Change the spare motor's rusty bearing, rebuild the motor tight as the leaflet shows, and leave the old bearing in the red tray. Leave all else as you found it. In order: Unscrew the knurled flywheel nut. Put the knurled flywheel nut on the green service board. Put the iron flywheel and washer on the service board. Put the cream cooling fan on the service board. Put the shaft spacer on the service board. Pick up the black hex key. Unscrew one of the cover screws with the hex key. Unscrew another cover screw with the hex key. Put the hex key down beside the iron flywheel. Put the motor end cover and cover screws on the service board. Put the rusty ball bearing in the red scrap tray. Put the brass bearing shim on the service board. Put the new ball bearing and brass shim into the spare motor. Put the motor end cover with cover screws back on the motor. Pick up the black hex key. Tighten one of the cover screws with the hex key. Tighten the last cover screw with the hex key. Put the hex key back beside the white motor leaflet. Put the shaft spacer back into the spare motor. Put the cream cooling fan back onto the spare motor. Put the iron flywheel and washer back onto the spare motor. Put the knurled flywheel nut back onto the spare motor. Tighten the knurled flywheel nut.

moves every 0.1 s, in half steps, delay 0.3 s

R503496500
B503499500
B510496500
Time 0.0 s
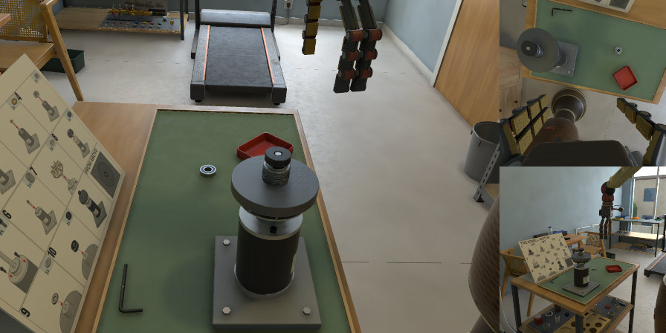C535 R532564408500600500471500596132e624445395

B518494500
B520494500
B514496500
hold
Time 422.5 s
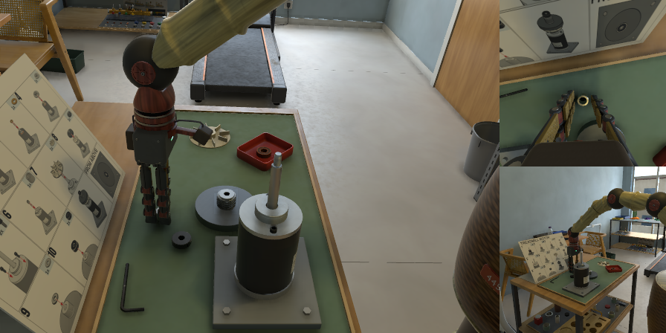C535 R466634405500600499509501600036e555507398

hold
hold
hold
hold
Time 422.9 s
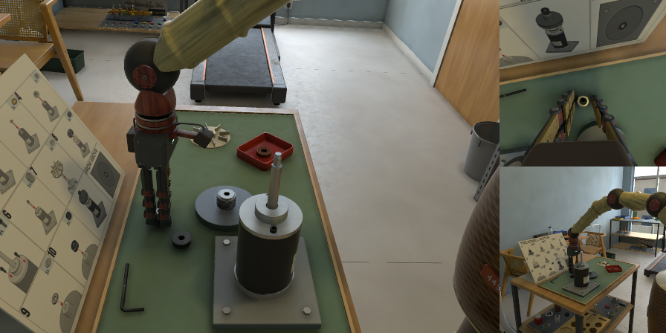C535 R466635405500600500509500600036e555507398

hold
hold
hold
hold
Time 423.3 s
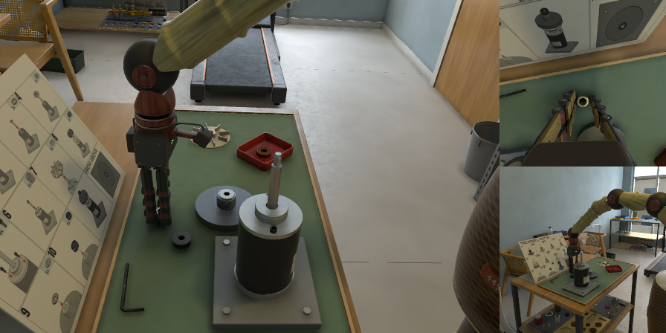C535 R466635405500600500509500600026e555507398

hold
R511468493500498500500
R520436485
R535406472499494502500
R555396460500492500500
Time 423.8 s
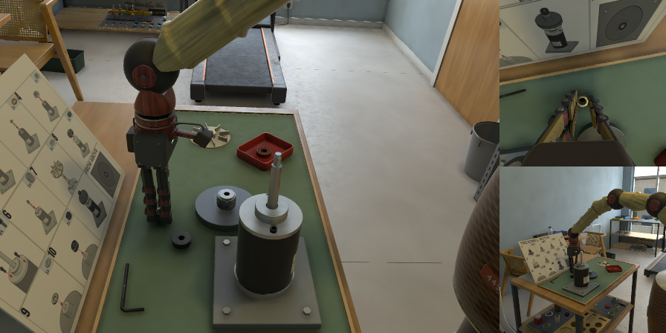C535 R466635405500600500509500600022e555507398

R563392453501492498500
R565392452500492497500
R562394452500490497500
R561394454500490497500
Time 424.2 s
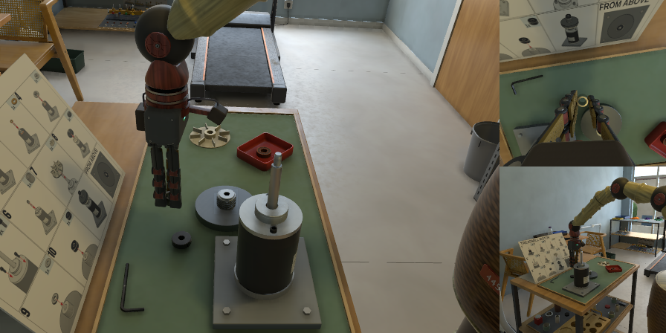C535 R473619400498600500505500600022e563491395

R562394452500490497500
R565392452500490497500
R566394450500490497500
R567400449500492497500
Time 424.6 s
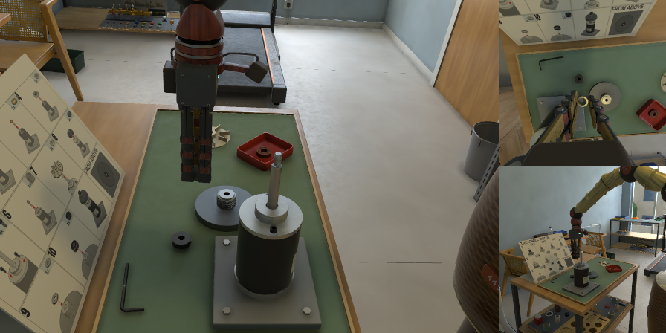C535 R486597390498600500499500600022e578473390

R568422447500492497500
R568446447500492497500
R563472453500494497500
R549486465498496499500
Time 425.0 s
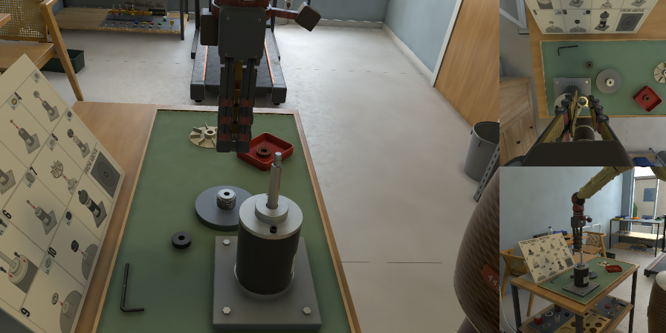C535 R498578382499600500492500600022e595458386

R529496480
R509496495498498499500
R502498501
hold
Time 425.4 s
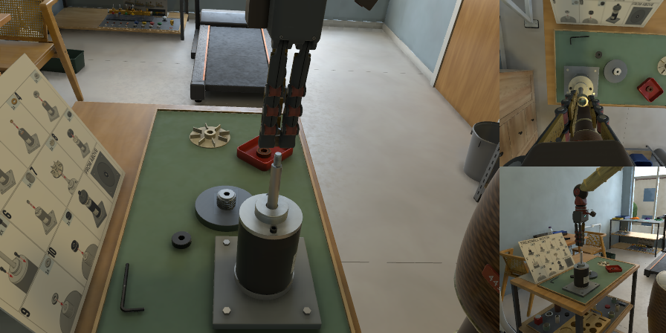C535 R512568370499600500487499599022e607452383

hold
hold
hold
hold
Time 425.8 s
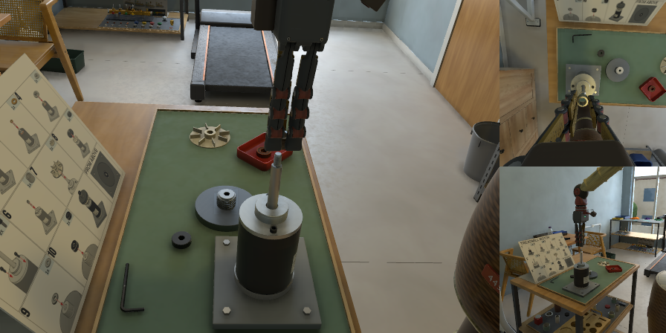C535 R513569370500600500486500599022e607451383

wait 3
R502498504
hold
hold
R502496501
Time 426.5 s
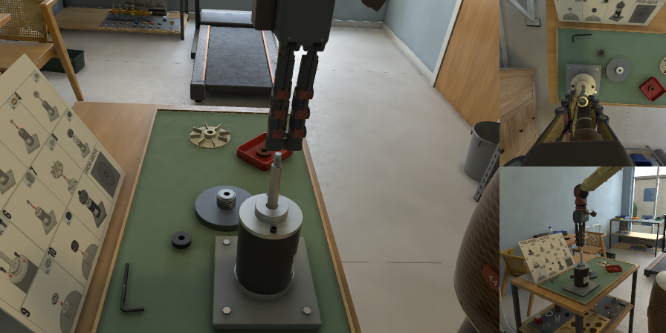C535 R513568370499600500486500599022e607451383

hold
R502498501
R502512501
R500526500
R500532500
R502530501
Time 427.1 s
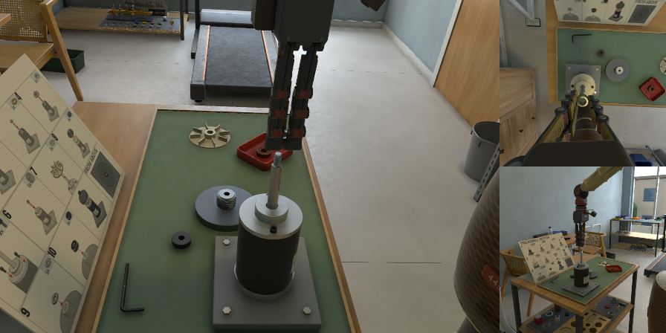C535 R513569370499600500486500599022e607451383

R502532501
R502536501
R502548501
R502558501
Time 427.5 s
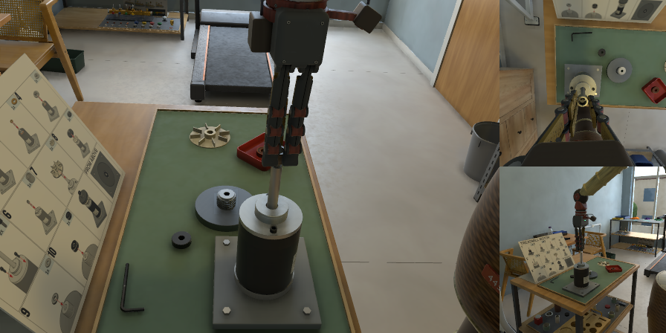C535 R513575370500600500486500599022e604454382

R500558500
R500548500
R502534501
R502520501
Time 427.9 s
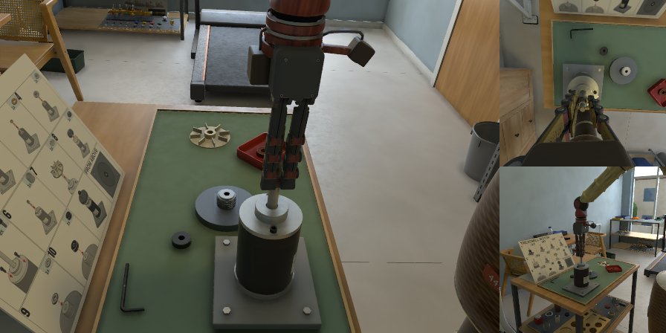C535 R513586370500600500486500599022e599457382

R502506501
hold
hold
R502500501
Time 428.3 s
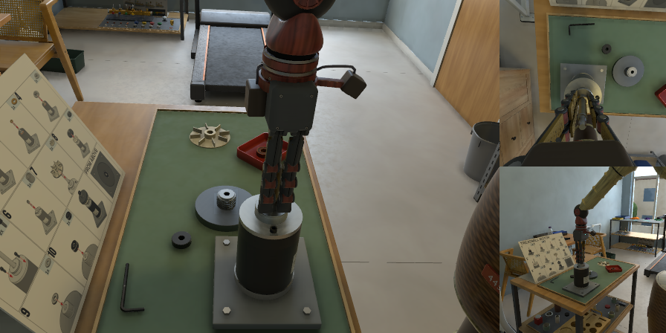C535 R513594370500600500486500599022e596460381

R502498501500500500514
hold
hold
hold
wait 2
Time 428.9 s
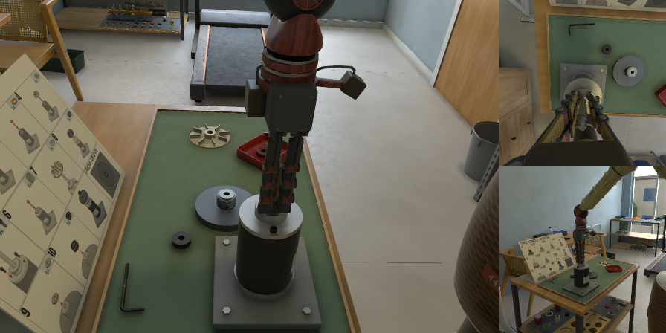C535 R513594370500600500486500599022e596460381

hold
hold
R502496501
hold
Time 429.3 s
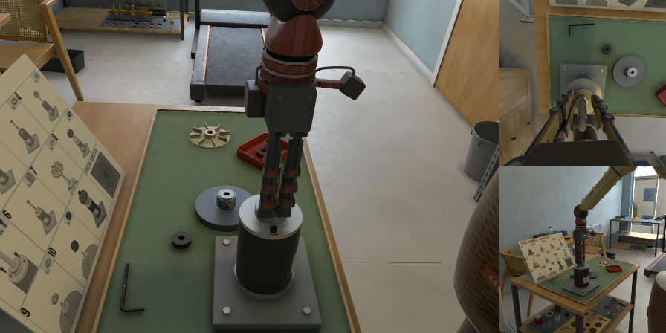C535 R513595370500600500486500599036e596460381

hold
R502468501
R502440501
R504416501
R506412502
R500410503
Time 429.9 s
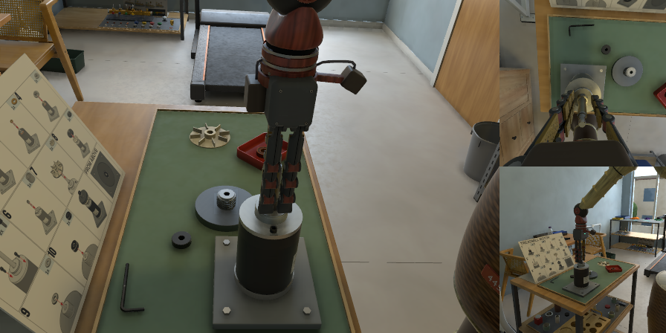C535 R513593370500600500486500599036e597459381

R497418510501502498540
R492442532500504497540
R485470560498508499540
R477498589500514500540
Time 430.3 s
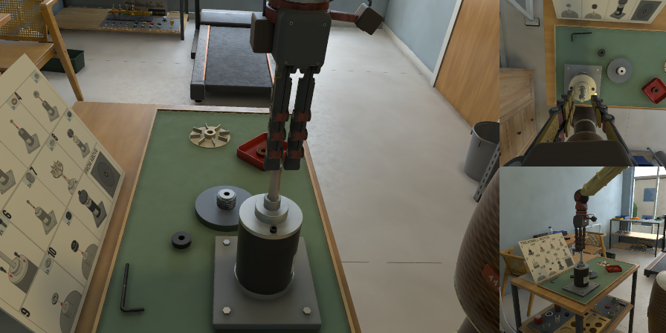C535 R513573370499600500487500599036e605453382

R470514610500516500540
R471532615500516500540
R472546611502518501540
R473556607502518501540
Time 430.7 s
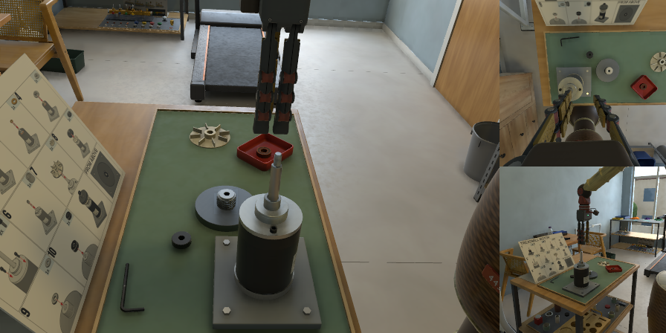C535 R509568384500600500494500600051e605452387

R475562604503516500540
R475564601503516500533
R475564601502516501500
R475564601502518501500
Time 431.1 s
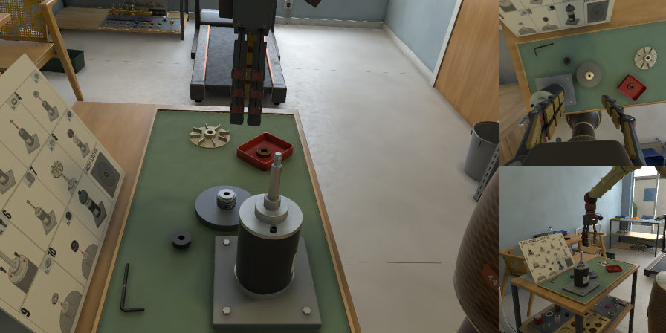C535 R503577405500600499505501600081e596458396

R475564601503518503500
R474562600503516503500
R475562601503516503500
R475564601502516501500
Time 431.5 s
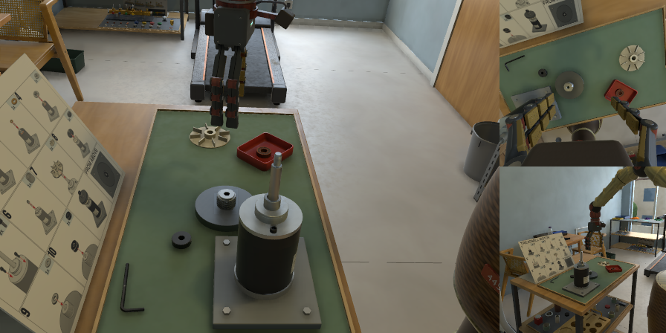C535 R497591427501600499518501598115e585468406

R475564601502518501500
R474564600503518503500
R475562598503516503500
R476560594503516503500
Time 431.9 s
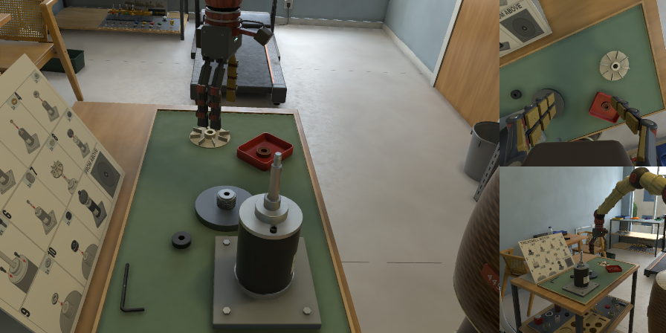C535 R490607451501600499531501595114e576481419

R478554588503514503500
R484540564502510501500
R490522538502506501500
R496506515
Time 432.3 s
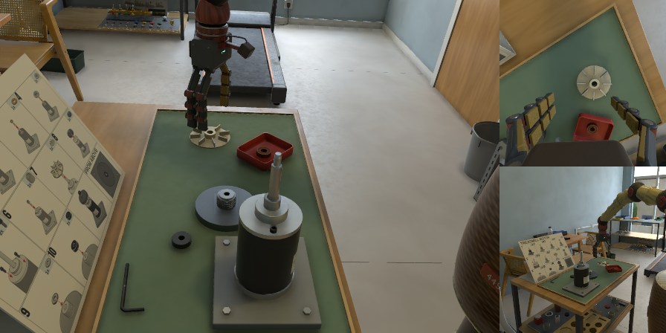C535 R484620472501600499543500590114e568498431

hold
R503498497
hold
R503498500
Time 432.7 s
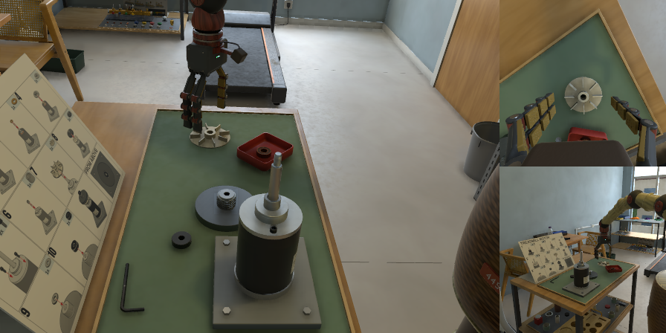C535 R482625480501600499546500589114e565508437

hold
hold
hold
hold
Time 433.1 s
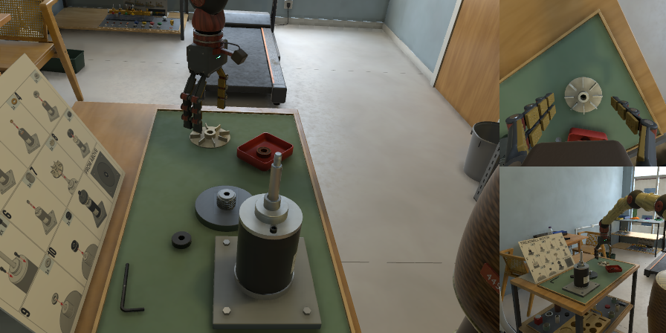C535 R482626480500600500546500589114e565508437

hold
R504496495
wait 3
R503520500500502503500
R502544501500504503500
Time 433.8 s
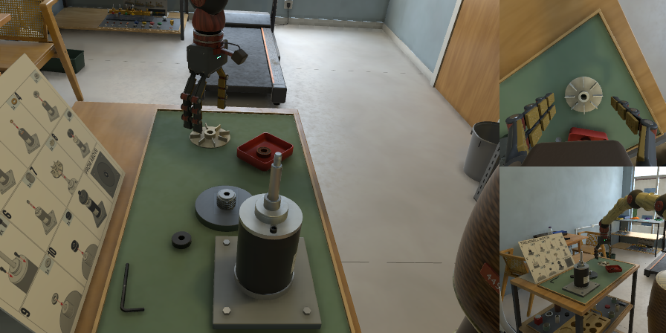C535 R482626479500600500546500589114e565508436

R504556501500502500500
R502544501
R501524498
hold
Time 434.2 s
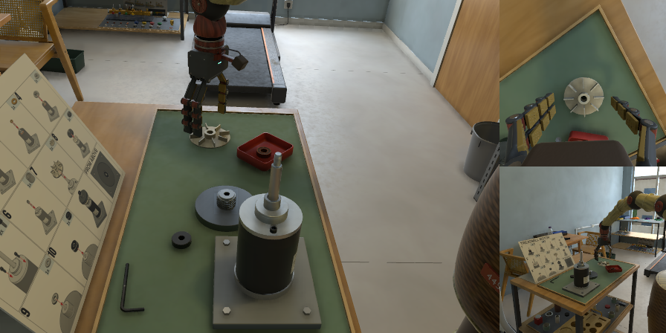C535 R482630479500600500547500588114e565511437

hold
R504494498500500500480
hold
hold
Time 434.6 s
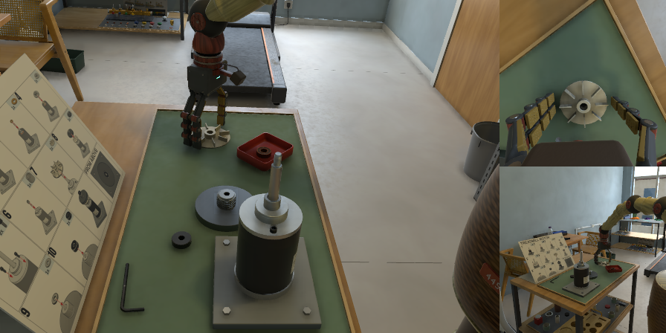C535 R481637480500600500547500588114e563515438

hold
hold
hold
hold
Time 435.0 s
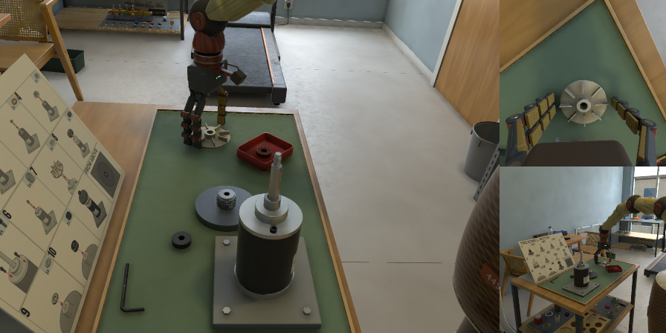C535 R482637480500600500547500588114e563515438

hold
hold
R503498500500500500496
hold
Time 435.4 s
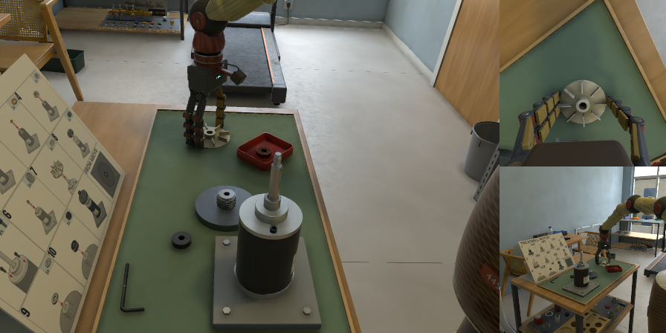C535 R482637480500600500547500588097e563515438

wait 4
R504468498
R504440495
R506416487
R511414470500496500500
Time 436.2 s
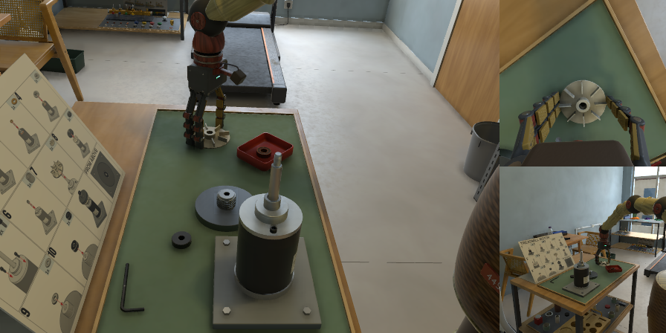C535 R482637480500600500547500588097e563515438

R518420440500492500500
R525428412500488500500
R529434397498486499500
R529432395498484499500
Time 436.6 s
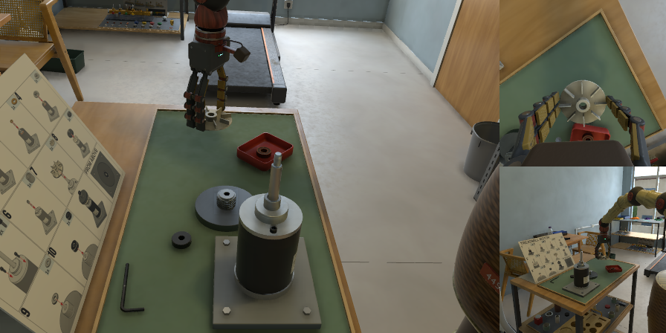C535 R483621476499600500546500589097e567504435

R530434393498484499500
R531434394498486499500
R531434394498486499500
R529434395500484497500
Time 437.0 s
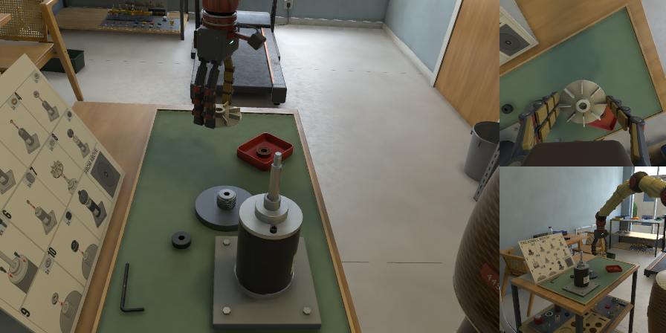C535 R489607454499600500536500593097e573486423

R530434393500484497500
R530434393497486497500
R529434395498486499500
R529434395498484499500
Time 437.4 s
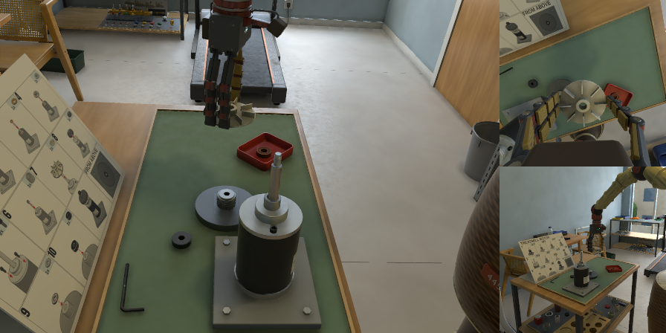C535 R494596435499600501527500596097e582472410

R530434393498484499500
R530434393498486499500
R530440393498486499500
R530450390498484499500
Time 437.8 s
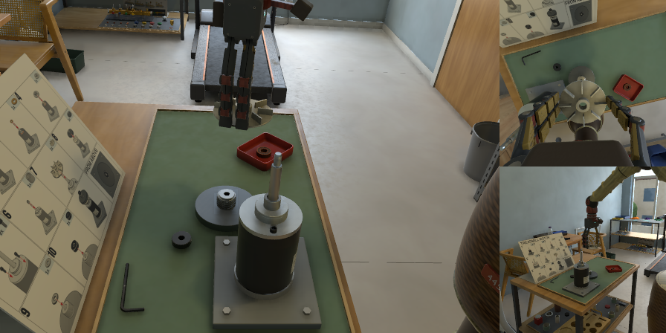C535 R500583412499600501516499599097e592461399

R531466386498484499500
R531480389498486499500
R525490409498490499500
R518496437498492499500
